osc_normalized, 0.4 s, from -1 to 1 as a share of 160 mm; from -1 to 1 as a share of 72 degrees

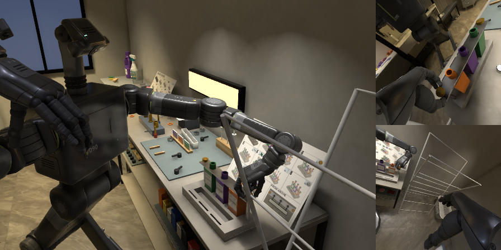R 323 -344 548, 0 0 -100, 89 45 0, 96, tips 15 -12 123, 21 106 124, 4 106 125, -13 107 122, -28 104 102. L 520 201 155, 0 0 -100, 91 42 0, 29, tips 15 -25 124, 23 -69 125, 6 -69 125, -10 -42 56, -22 -41 51. Base. Camera 713 -606 736, -43 82 -37, 89 46 -2

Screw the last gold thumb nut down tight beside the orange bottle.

[0.002, 0.000, -0.001, 0.000, 0.000, 0.000, -1.00, 0.000, 0.000, 0.000, 0.000, 0.000, 0.000, 0.000, 0.000, 0.000, 0.000, 0.000, 0.000, 0.000, 0.000, 0.000, 0.003, 0.004, -0.005, -0.001, -0.006, 0.351, 0.37, 0.000, 0.000, 0.000, 0.000, 0.000, 0.000, 0.000, 0.000, 0.000, 0.001, 0.013, 0.038, 0.006, 0.008, 0.026, 0.000, 0.000, 0.000]
